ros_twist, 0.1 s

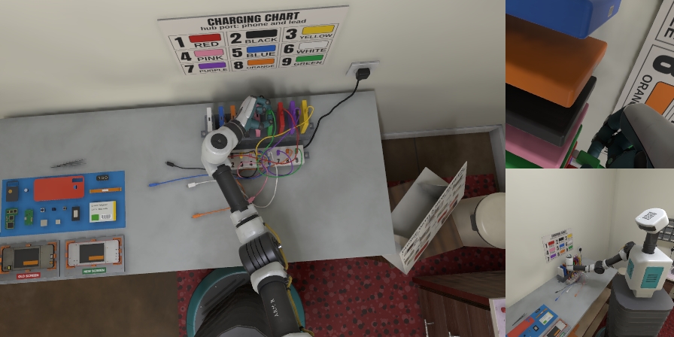R 526 -558 1006, -47 -78 -40, 86 -51 -2, 1, tips 20 35 106, 18 57 108, 7 45 62, -10 43 55, -22 42 51. Base. Camera 283 -297 2091, 14 -10 -99, -63 -78 -1

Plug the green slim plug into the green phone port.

twist: {linear: {x: -0.002, y: -0.001, z: -0.009}, angular: {x: 0.08, y: 0.17, z: 0.00}}
gripper: {position: 0.000}
thumb: {thumb_x: 0.000, thumb_y: 0.000, thumb_z: 0.000}
index: {index_x: 0.000, index_y: 0.000, index_z: 0.000}
middle: {middle_x: 0.000, middle_y: 0.000, middle_z: 0.000}
ring: {ring_x: 0.000, ring_y: 0.000, ring_z: 0.000}
little: {little_x: 0.000, little_y: 0.000, little_z: 0.000}
cmd_vel: {linear: {x: 0.000, y: 0.000}, angular: {z: 0.00}}
